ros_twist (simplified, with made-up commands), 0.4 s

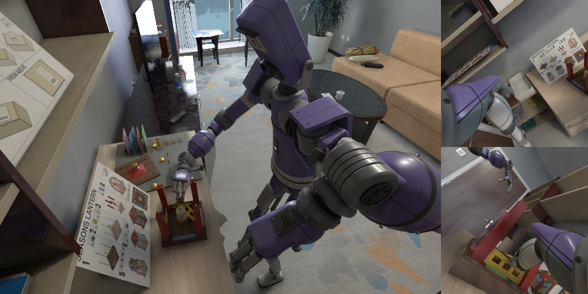R 464 9 71, 29 75 -60, 11 60 80, 1, tips 15 40 124, 21 56 125, 4 56 127, -10 40 66. L 300 500 463, 0 0 -100, -100 0 0, 96, tips 15 12 123, 21 -106 124, 4 -106 125, -13 -107 122. Base. Camera 414 689 893, -15 -76 -63, -97 23 -4

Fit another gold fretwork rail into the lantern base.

right_twist: {linear: {x: 0.004, y: -0.007, z: 0.035}, angular: {x: 0.00, y: 0.00, z: 0.00}}
right_gripper: {position: 0.000}
right_thumb: {thumb_x: 0.000, thumb_y: 0.000, thumb_z: 0.000}
right_index: {index_x: 0.000, index_y: 0.000, index_z: 0.000}
right_middle: {middle_x: 0.002, middle_y: -0.003, middle_z: -0.004}
right_ring: {ring_x: 0.000, ring_y: 0.000, ring_z: 0.000}
left_twist: {linear: {x: 0.000, y: 0.000, z: 0.000}, angular: {x: 0.00, y: 0.00, z: 0.00}}
left_gripper: {position: 0.096}
left_thumb: {thumb_x: 0.000, thumb_y: 0.000, thumb_z: 0.000}
left_index: {index_x: 0.000, index_y: 0.000, index_z: 0.000}
left_middle: {middle_x: 0.000, middle_y: 0.000, middle_z: 0.000}
left_ring: {ring_x: 0.000, ring_y: 0.000, ring_z: 0.000}
cmd_vel: {linear: {x: 0.000, y: 0.000}, angular: {z: 0.000}}
